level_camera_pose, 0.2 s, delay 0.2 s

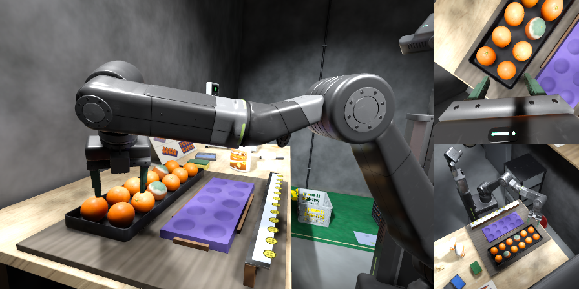R -196 198 473, -14 93 34, 92 0 38, 76. Base. Camera 319, 1 19 98, 100 -5 0
R451550368486593534592500538076 B500500500

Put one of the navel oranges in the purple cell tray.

R451553368
